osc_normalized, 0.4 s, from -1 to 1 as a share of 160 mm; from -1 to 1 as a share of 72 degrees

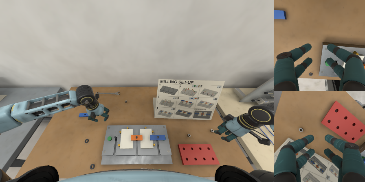R 271 -450 159, 0 0 -100, -57 82 0, 22, tips 19 -19 131, 19 19 131, -19 19 131, -19 -19 131. L 368 218 136, 0 -1 -100, 9 -100 1, 33, tips 19 24 130, 19 -25 131, -19 -25 131, -19 25 131. Base. Head 0 50. Camera 129 -1 668, 65 0 -76, 0 -100 0

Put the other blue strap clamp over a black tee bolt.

[0.000, 0.002, 0.001, 0.000, 0.000, 0.000, 0.60, 0.000, 0.000, 0.000, 0.000, 0.000, 0.000, 0.000, 0.000, 0.000, 0.000, 0.000, 0.000, 0.285, 0.639, -0.141, -0.001, 0.000, 0.579, 0.40, 0.000, 0.000, 0.000, 0.000, 0.000, 0.000, 0.000, 0.000, 0.000, 0.000, 0.000, 0.000, 0.000, 0.000, 0.000, 0.000, 0.000]
